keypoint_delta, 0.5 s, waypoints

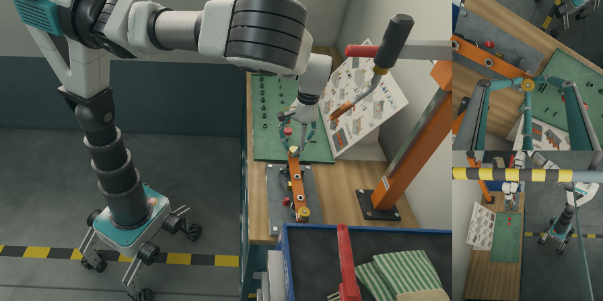R 231 689 661, 0 100 0, 6 0 100, 24, tips 0 -18 199, 16 10 199, -16 10 199. Base. Camera 1583, 1 72 69, 100 -2 0

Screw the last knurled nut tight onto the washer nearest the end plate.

R500500500455500537545500463t500531487i463479481m535478482 B500500500
